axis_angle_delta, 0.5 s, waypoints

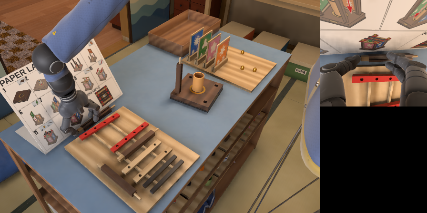R 855 8 32, 4 -21 -98, -25 -95 20, 70, tips 0 -47 176, 15 45 178, -15 46 178. Base. Camera 271 538 797, 32 -66 -68, -90 -44 0

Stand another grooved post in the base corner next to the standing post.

position: -1.5 -6.6 0.0; rotation: 0.00 0.21 -0.98 0.5; gripper: 7.0; thumb: 0.0 0.0 0.0; index: 0.0 0.0 0.0; middle: 0.0 0.0 0.0
base: 0.0 0.0 0.0
